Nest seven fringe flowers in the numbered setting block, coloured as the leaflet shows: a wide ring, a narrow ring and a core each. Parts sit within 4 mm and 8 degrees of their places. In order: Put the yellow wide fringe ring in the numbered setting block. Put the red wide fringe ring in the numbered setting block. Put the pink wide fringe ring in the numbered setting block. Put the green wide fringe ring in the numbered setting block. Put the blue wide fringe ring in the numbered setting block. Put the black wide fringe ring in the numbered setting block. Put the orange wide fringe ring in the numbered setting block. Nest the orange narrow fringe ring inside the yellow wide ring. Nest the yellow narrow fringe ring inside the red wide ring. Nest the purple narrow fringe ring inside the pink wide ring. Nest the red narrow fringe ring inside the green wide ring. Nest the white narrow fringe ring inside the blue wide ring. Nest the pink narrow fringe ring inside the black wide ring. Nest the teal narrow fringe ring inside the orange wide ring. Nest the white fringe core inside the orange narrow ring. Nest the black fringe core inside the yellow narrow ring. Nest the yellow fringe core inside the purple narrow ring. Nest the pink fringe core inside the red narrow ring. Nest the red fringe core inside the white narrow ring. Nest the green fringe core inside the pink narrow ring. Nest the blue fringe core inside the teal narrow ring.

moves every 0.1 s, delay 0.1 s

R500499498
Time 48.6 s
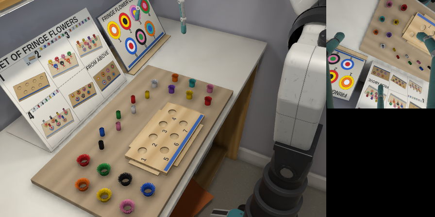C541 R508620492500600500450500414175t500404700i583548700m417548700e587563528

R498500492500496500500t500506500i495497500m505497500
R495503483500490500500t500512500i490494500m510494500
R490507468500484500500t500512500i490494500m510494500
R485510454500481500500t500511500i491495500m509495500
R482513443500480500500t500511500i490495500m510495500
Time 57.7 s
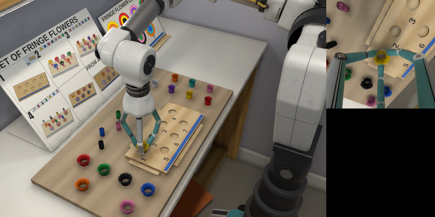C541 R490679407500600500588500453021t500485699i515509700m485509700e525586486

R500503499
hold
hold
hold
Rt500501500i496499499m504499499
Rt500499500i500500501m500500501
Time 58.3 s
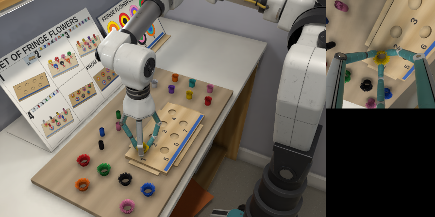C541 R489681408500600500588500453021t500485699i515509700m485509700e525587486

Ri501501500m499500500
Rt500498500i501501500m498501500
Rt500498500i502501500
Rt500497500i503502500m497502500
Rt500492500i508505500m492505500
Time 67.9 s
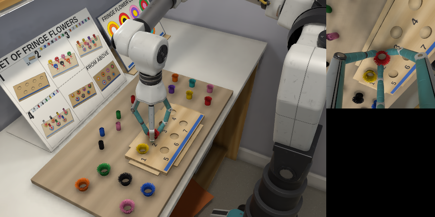C541 R497681422500600500588500453025t500484699i518510699m483510699e533587500

Rt500490500i507504500m493504500
Rt500489500i507504500
Ri504502500m495503500
hold
R501499498
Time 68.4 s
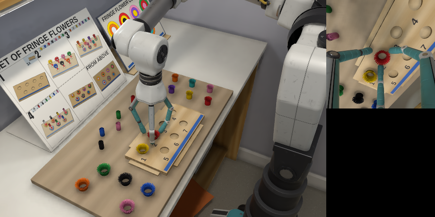C541 R497681422500600500588500453044t500471699i525514699m475514699e533587500

R503499497
R504498497
hold
hold
hold
R500488497
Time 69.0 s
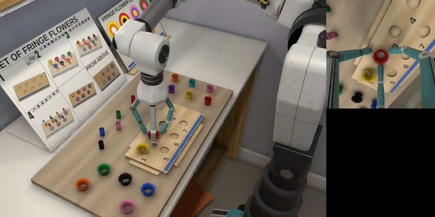C541 R498681421500600500588500453044t500471699i525514699m475515699e533587500

R500478493
R495472476e490484483
R491475457e479485467
R486483440
R483490432
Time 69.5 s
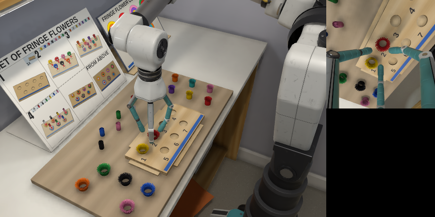C541 R496673414500600500588500453044t500471699i525514699m475515699e531583495

R482495429
R483499428
R484502428
R484505428
R483508430
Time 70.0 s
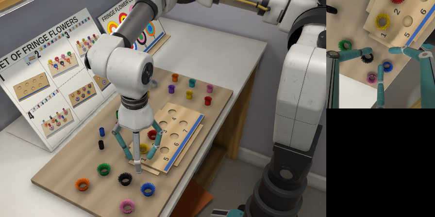C541 R489672385501600501588500453044t500471699i525514699m475515699e518583470

R484511433
R487513445
R491514459e495524465
R495510477e497522481
R498506489
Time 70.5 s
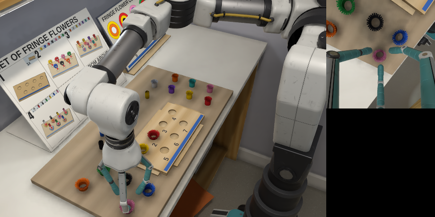C541 R483677362501600501588500453044t500471699i525514699m475515699e513589446

hold
hold
hold
hold
hold
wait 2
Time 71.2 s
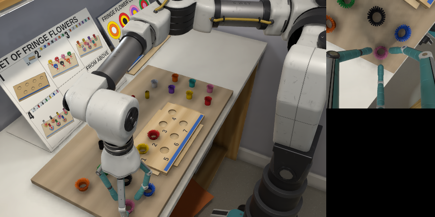C541 R483678361500600500588500453044t500471699i525514699m475515699e513592443

R502499501
hold
hold
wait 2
R501505500
R501512500
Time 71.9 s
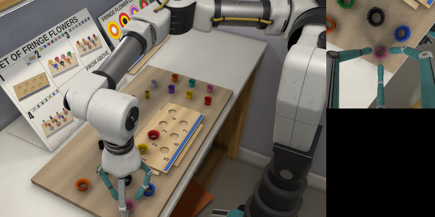C541 R483678361500600500588500453044t500471699i525514699m475515699e513592444

R501516500
R501515500
R501510500
hold
hold
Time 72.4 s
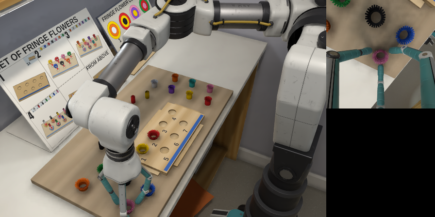C541 R483683361500600500588500453044t500471699i525514699m475515699e513595444

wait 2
Rt500504500i497498500m503498500
hold
Rt500504500i497498500m503498500
Rt500504501i497498501m503498501
Rt500504501i497498501m503498501
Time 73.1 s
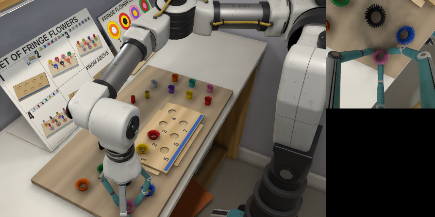C541 R483683361500600500588500453037t500475699i522512699m478513699e513595443

Rt500505500i496498500m504498500
Rt500507500i495498500m505497500
Rt500506500i495498500m505497500
Rt500506500i496498500m504497500
Rt500503499i497498499m503498499
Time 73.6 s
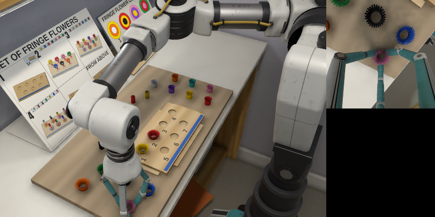C541 R483683361500600500588500453023t500484700i516510700m484509700e513595444

Rt500504498i494496497m507497497
hold
R502494503
R504486509i494498498m505498498
R507478522
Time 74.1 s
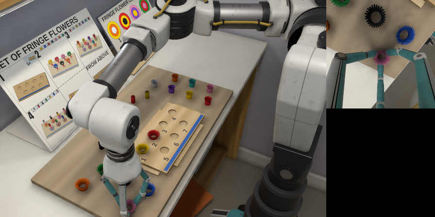C541 R483683361500600500588500453021t500486699i516509699m485509699e513595444

R512474539
R517476554
R520480564
R522485568
R523489570
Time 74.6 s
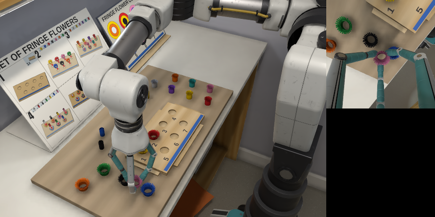C541 R487675377500600500588500453021t500486699i515509699m484509699e515589461

R523492570
R523494570m507498498
R522497569
R522499569
R522502568
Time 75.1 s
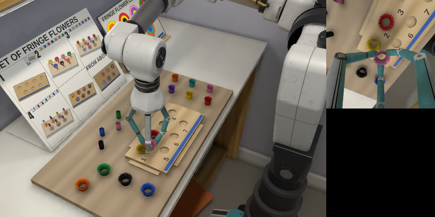C541 R496672406499600500588500453021t500486699i516509699m484509699e526586488

R522504567
R519507559
R515511547
R510511530
R506507515
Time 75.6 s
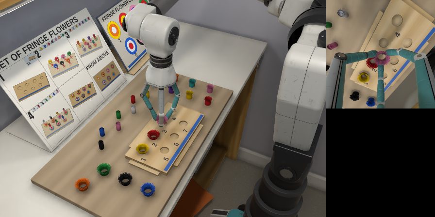C541 R504674432500600499588500453021t500486699i516509699m484509699e543587510

hold
hold
hold
hold
hold
hold
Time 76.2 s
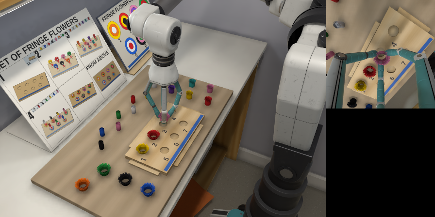C541 R505676436500600500588500453021t500486699i516509699m484509699e546588513

R499499498
hold
hold
Rt500502500i493498499m506498499
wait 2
R500504500
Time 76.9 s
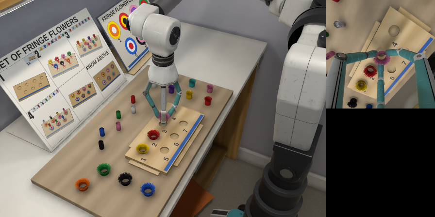C541 R505676436500600500588500453021t500486700i515510700m484510700e546588513

R499509500
R499512500
R499511499
R500509499
R500506499
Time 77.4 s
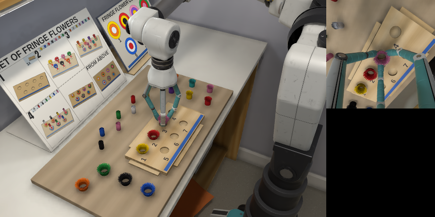C541 R504679436500600500588500453021t500486700i515510700m484510700e545590513

hold
hold
hold
Rt500501499i495498498m505499498
Rt500501500i498499500m502500500
Rt500499500i501500500m499500500
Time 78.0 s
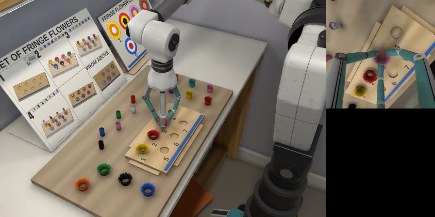C541 R504681436500600500588500453021t500486699i515510700m484510699e545591513

Rt500499500i501501500m499501500
Rt500498500i502501500m498501500
Rt500497500i502502500m498501500
Rt500493500i505503500m495503500
Rt500488500i511506500m489506500
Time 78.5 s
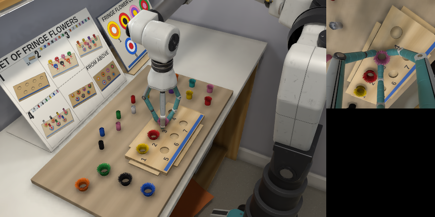C541 R504681436500600500588500453027t500482700i518511700m481511700e545591513

Ri510505500m492505500
Ri505502500
Rm499500500
R502499497i499499500
R503498496
hold
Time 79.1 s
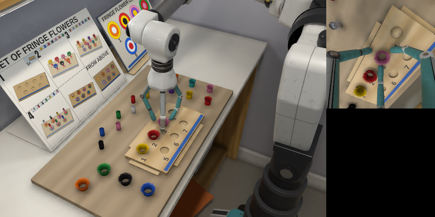C541 R504681436500600500588500453048t500471700i527516700m473516700e545591513

Rm501500500
Ri498499500m502499500
hold
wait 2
R500488498
R498478495
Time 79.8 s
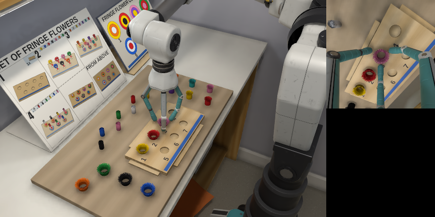C541 R505680435500600500588500453045t500471700i525514700m474515700e545591512

R487473483
R473475468
R461482455
R455489448
R453495446
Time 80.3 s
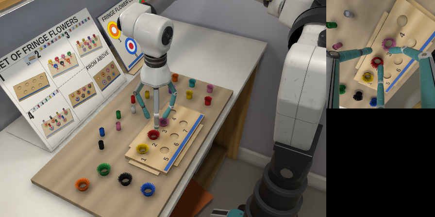C541 R498672428500600500588500453045t500471700i525514700m474515700e538587505

R452499446
R452502446
R453505446
R454508447
R456511449
